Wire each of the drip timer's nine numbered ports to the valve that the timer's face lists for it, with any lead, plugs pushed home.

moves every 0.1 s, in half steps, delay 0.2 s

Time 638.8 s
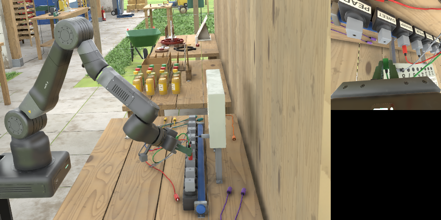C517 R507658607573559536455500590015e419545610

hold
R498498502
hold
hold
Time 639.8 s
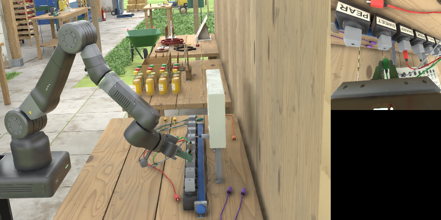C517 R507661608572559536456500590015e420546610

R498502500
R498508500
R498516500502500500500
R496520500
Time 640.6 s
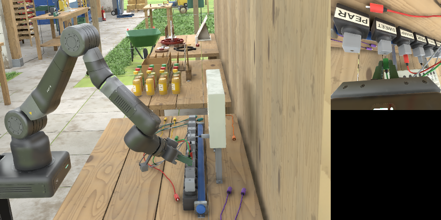C517 R507666608572559537456499590015e423550608

R498520500
R498524502500500502500
R498526502
R498524502
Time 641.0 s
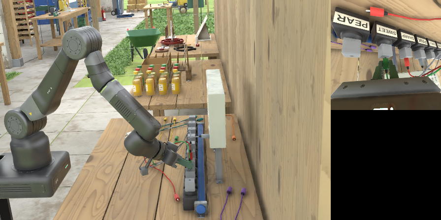C517 R507668607573557537456499590015e424552606

hold
hold
R498508502
R498498502
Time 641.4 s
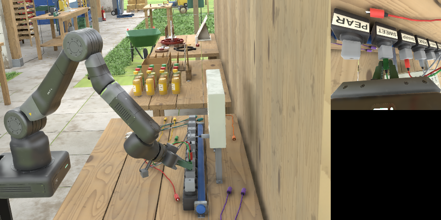C517 R507669607574556537456499590015e425553606

R496494502
hold
hold
R496494502500500500513
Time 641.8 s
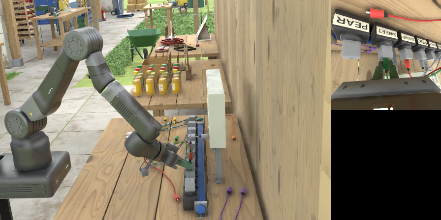C517 R507669607572559537456499590015e424551607

hold
hold
hold
hold
hold
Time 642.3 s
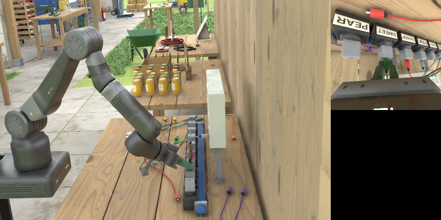C517 R507669608572559536456499590028e424551607

hold
hold
R490490497
R475480490
R457464481
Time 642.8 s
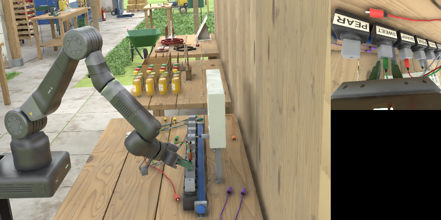C517 R506668607572559537456498590028e423550607

R446452480496494498500
R456450499488482495500
R476452524477470492500
R492440553469458488500
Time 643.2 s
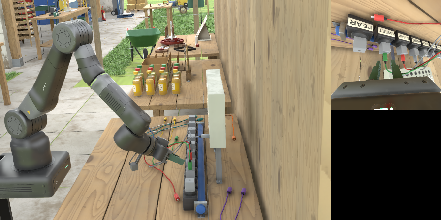C517 R497659604571559538451503587028e414543607

R497426572463448484500
R496418584461442481500
R496416586461440481500
R498416588460440479500
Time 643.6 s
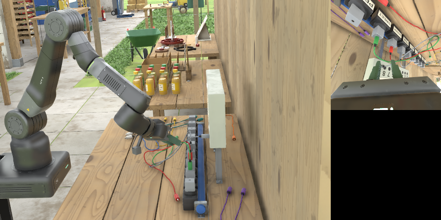C517 R496644618562563547425530559028e406534619

R498422592462438477500
R497440598464438476500
R497460604466438476500
R498482612468438474500
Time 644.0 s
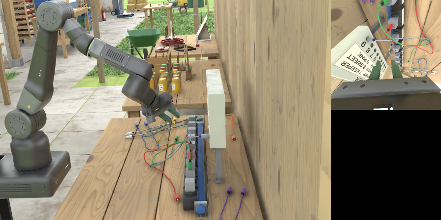C517 R496628638550568554416554508028e398528631

R498498618468438472500
R496506621470438472500
R496506621472438472505
R498506620472438472500
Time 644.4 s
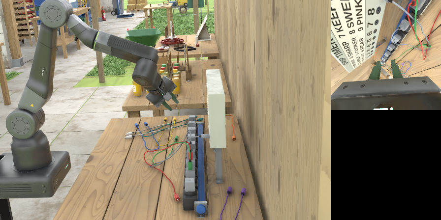C517 R495627664537573557437565457028e398528640

R498508620474436472500
R498508618476436470500
R496512615476436470500
R495526609478436469500
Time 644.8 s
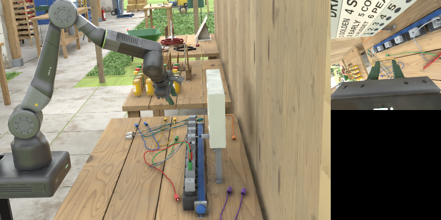C517 R496629690526578557481562424033e402531651

R497544600478434469500
R500564590480434469500
R500578582482434469500
R497586576482434469500
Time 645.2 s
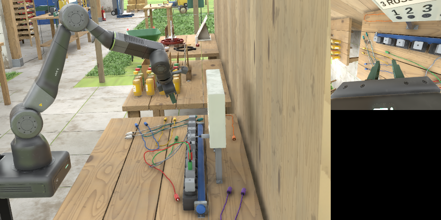C517 R495638713517583554535546418033e410537663

R497588574482434469500
R497588572484434469500
R498584566484434469500
R498568552486438471500
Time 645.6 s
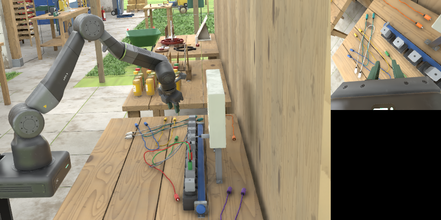C517 R495658730510587549579523443033e419549677

R499554538488446475500
R497552520491462483500
R498554506495476488500
R498544500
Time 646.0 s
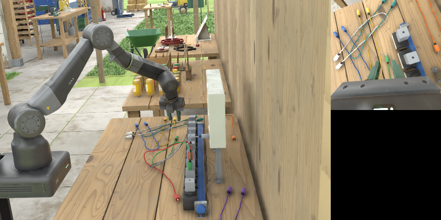C517 R495672739507590543597503478033e424559686

R498530498500498498500
R498514498
R498502498500500500500
hold
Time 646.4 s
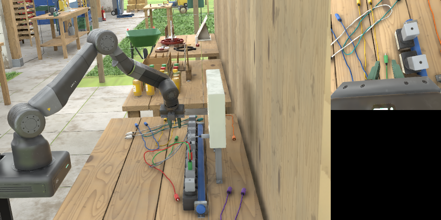C517 R495680739508590543599500483033e427564688

hold
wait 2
R498498496
hold
R500496496
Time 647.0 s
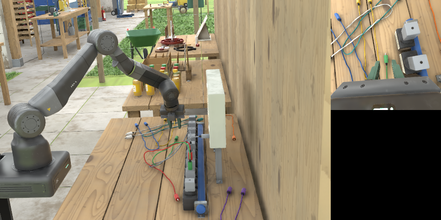C517 R495680739507590543599500483033e427563688

hold
hold
hold
R498506500
R498518504
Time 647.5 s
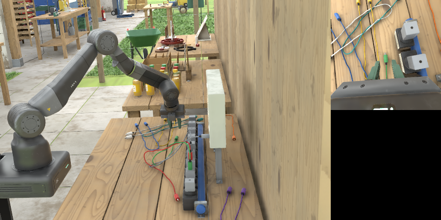C517 R496680739507590543599500483033e427563688

R499536512500498500500
R501548516
R501548512
R498538506
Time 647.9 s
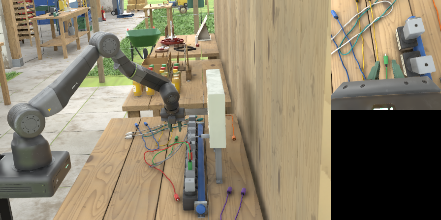C517 R496687741507590543599500484033e429569691

R498530502
R500524500
R500514498
R498508498
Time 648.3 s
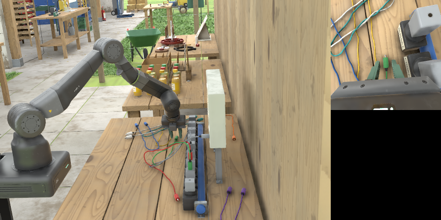C517 R496695742507590543599500484033e432574693

hold
hold
R498496498500500500467
hold
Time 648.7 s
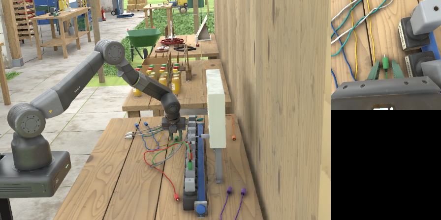C517 R496696742507590543599500484033e432575693

hold
hold
hold
hold
hold
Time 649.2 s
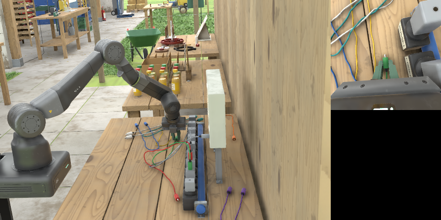C517 R496696742507590543599500484015e432575693

hold
R498490498
R498478498
R498450498
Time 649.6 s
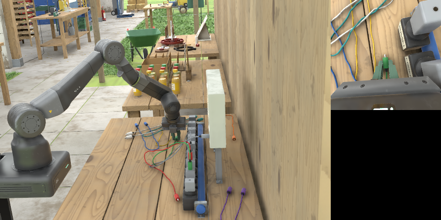C517 R496695742507590543599500484015e432574693

R498424498
R500408494500504500500
R501406486500512500500
R504412468500522500500
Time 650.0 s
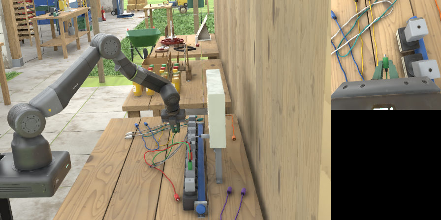C517 R496681742507590543598500483015e427565690

R506418447500532500500
R509418429500538500500
R510414417500540500500
R512416405500542500500
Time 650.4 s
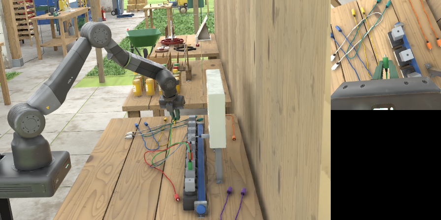C517 R498663731517590540592500461015e419552682

R511424399500542500500
R513438391498542500500
R512450385498542500500
R512458381500542500500
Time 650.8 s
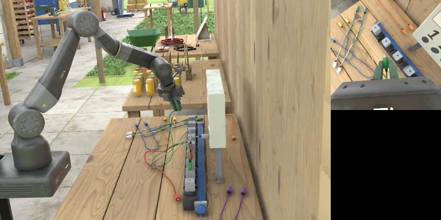C517 R501647710528590533575500434015e411540670

R514460377500542500500
R514462379498542500500
R512464381498542500500
R509476389498542500500
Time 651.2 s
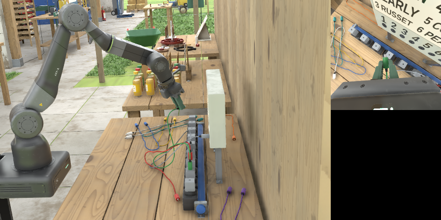C517 R504638683537590522551501414015e405534659

R509490395500542500500
R511512393500542500500
R509530389498542500500
R511538399498540500500
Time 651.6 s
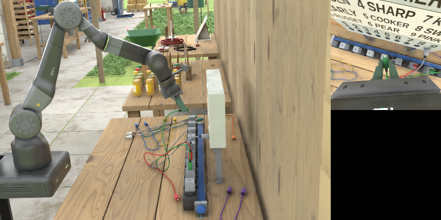C517 R506636659542590510521501402015e404532652

R512538417500534500500
R525540448500526500500
R534540476498516500500
R532534494
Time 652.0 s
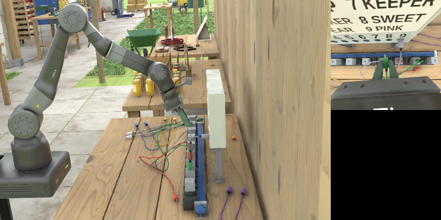C517 R510645642542591499496501400015e412536648

R520522499500502498500
R508510497
hold
R498498500
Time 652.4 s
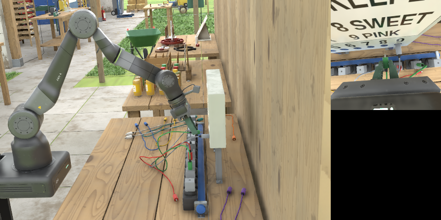C517 R516650641543590497492500400015e418540649

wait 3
R502498500
R508498499
R516498499
R520498497
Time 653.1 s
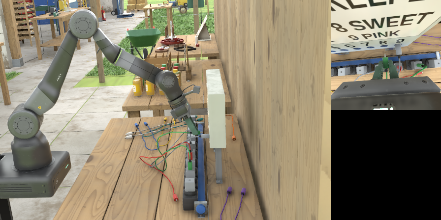C517 R516650641543590497492500400015e419541649

R520498497500502500500
R518498499
R518498499
R516498499
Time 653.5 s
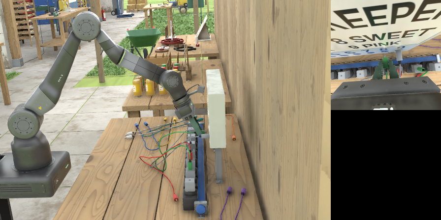C517 R521650640543590496492500400015e422543649

R518498497
R524498496
R526498496
R526498496
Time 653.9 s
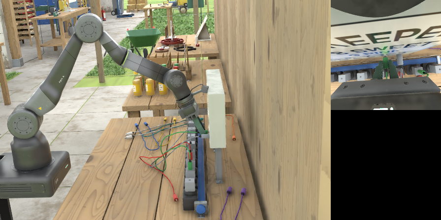C517 R523650640541591497492500400015e424545649

hold
hold
R508498497
R496498498
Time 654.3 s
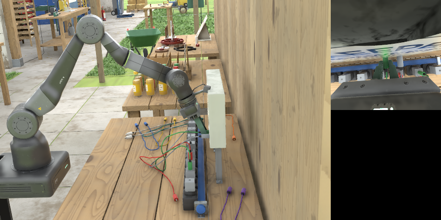C517 R524650640540591497492500400015e424546649

R494498498
hold
hold
R496496498500500500513
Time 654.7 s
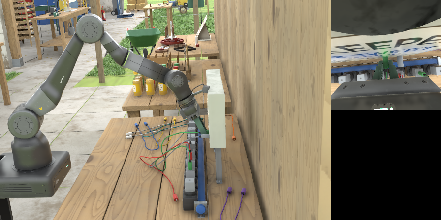C517 R524650640543590497492500400015e423544649

hold
hold
hold
hold
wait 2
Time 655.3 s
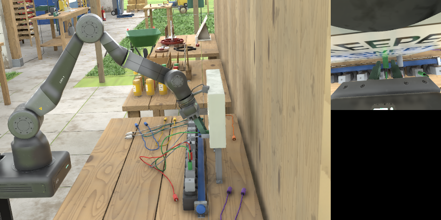C517 R524650640543590497492500400028e423544648

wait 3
R498500500
hold
hold
R498498500
hold
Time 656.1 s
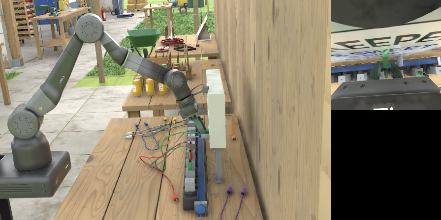C517 R524650640543590497492500400028e423544649

R496496500
R492486501
R486472501
R474450502500498500500
R464436506498494502500
R463450517494482504500
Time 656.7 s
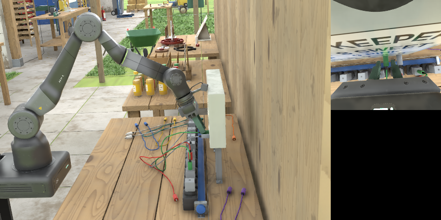C517 R522646641543590497492500400028e419541648

R464480531491470511500
R461504553485456515500
R455516571483444517500
R447522580483436519500
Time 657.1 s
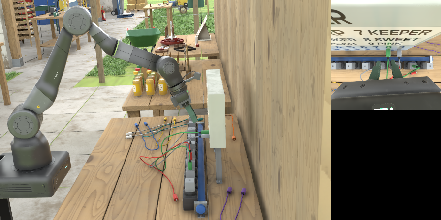C517 R514638646538592499509495401028e412536650

R444524584483434519500
R442524586485432519500
R442524586487432519500
R442524584489432519500
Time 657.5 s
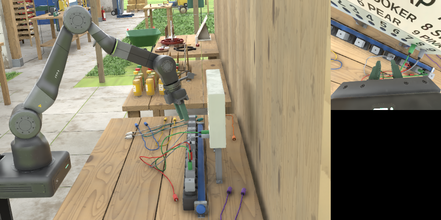C517 R503643664525597501555487418028e411536658

R442524584491430521500
R444522584493430520500
R444522586495430518500
R442522584497428518500
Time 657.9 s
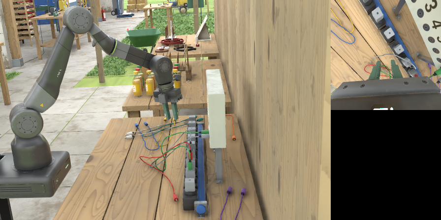C517 R490649682509600502591493458028e410539666

R442522584499428520505
R443522582501428520500
R444522584503428520500
R441520582505428522500
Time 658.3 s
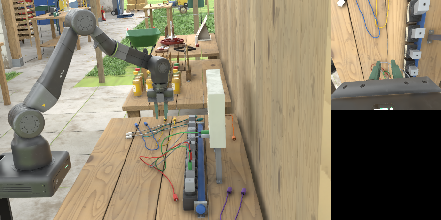C517 R478654701493600500599506511028e411543677

R441520582507430522500
R443522582507430522500
R443522582509428521500
R443520580512428523500
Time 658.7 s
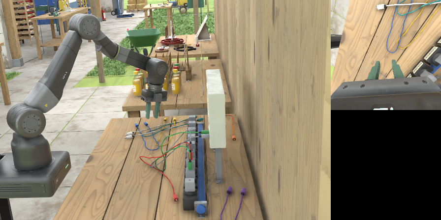C517 R466659720478598496577519561033e411549689

R443520580514430525500
R443520580514430527500
R443520580514430527500
R445518578516430527500
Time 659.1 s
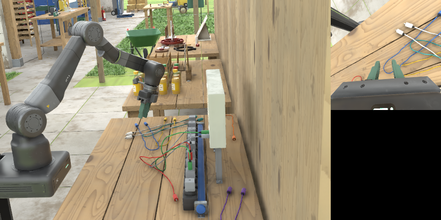C517 R454664738465593489530523593033e411560702

R449518572518432529500
R460516555518440529500
R470518536516448527500
R483532517511462519500
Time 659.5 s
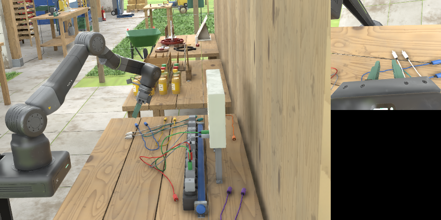C517 R443669755454586478475512596033e409573715

R492546507509478511500
R498542500504490504500
R498528498
R498514498500500500500
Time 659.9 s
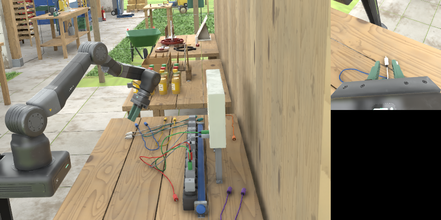C517 R440676759450582472452500587033e411582720

hold
hold
hold
hold
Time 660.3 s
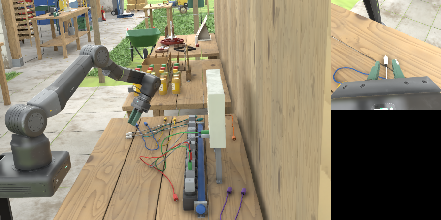C517 R440679759450582472451500587033e411583720

hold
R498498496
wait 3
R496506496
R492516495
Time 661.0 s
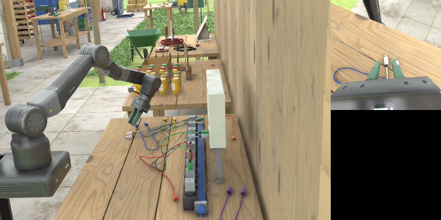C517 R440679758450582472451500587033e411583720

R485534491
R481548489
R483548489
R489538493
